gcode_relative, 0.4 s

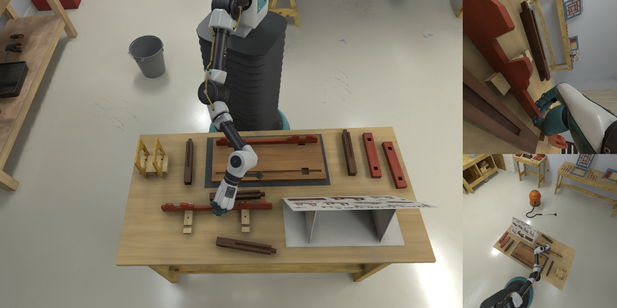R 301 -781 27, -48 -28 -83, 50 -86 0, 5, tips 15 36 124, 24 56 126, 6 55 125, -10 41 57, -22 41 51. Base. Camera 634 -1102 1156, -31 42 -85, 86 51 -6

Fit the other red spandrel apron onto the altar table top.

G91 G1 X-0.5 Y-0.6 Z13.3 A0.0 B0.0 C0.0 S0.0
M100 (ring) -0.8 1.4 -1.1
M100 (little) 1.1 -2.3 3.1
